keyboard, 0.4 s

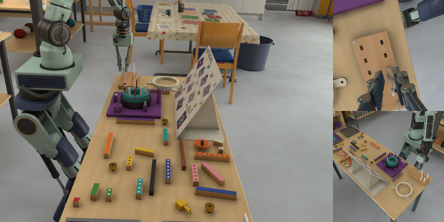R -203 592 1631, 0 100 -1, -100 0 0, 20. Base. Camera 686, 2 46 89, 100 -4 0

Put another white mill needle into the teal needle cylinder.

> f5
